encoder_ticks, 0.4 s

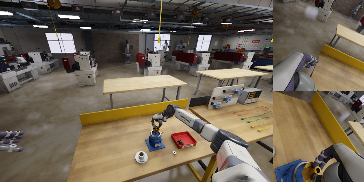R joints 29 65 -26 68 88 -54 -35, 566 -555 1049, 0 0 -100, 95 31 0, 12, tips 15 32 124, 23 58 125, 6 61 125, -10 43 56, -22 41 51. L joints 43 18 -3 107 48 -92 60, 612 143 1313, 9 -81 -59, -97 -20 14, 96, tips 15 12 123, 21 -106 124, 4 -106 125, -13 -107 122, -28 -104 102. Torso joints 897. Base. Camera 126 -54 1644, 75 -53 -40, -57 -82 0
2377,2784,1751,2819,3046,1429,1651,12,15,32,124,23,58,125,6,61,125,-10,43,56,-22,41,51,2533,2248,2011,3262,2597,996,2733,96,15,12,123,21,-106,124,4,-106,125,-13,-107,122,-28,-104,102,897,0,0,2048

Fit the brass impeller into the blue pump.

2364,2781,1750,2824,3038,1447,1666,0,17,52,117,22,50,123,6,50,120,-10,43,56,-21,41,51,2533,2248,2012,3261,2597,996,2733,96,15,12,123,21,-106,124,4,-106,125,-13,-107,122,-28,-104,102,897,0,0,2048
